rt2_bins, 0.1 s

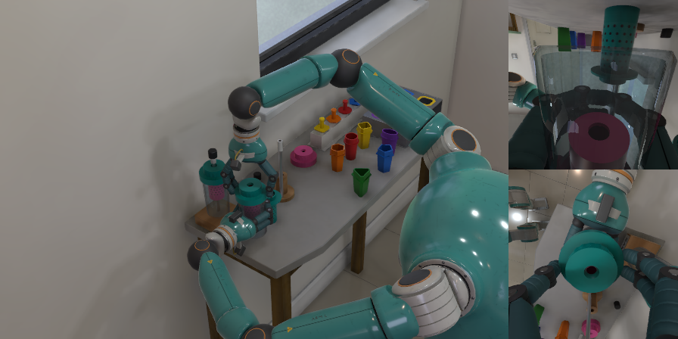R 538 -52 972, 0 0 -100, 100 0 0, 71, tips 0 -47 146, 12 42 147, -12 40 146. L 514 -98 899, -36 -93 1, 93 -36 0, 0, tips 0 16 144, 12 10 122, -12 10 123. Base. Camera 73 1164 1972, 28 -76 -59, -95 -32 -5

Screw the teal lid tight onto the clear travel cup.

0 128 128 128 128 128 89 141 128 128 128 128 128 128 128 128 128 128 128 128 128 128 128 255 128 128 128 128 128 128 128 128 128 128 128 128
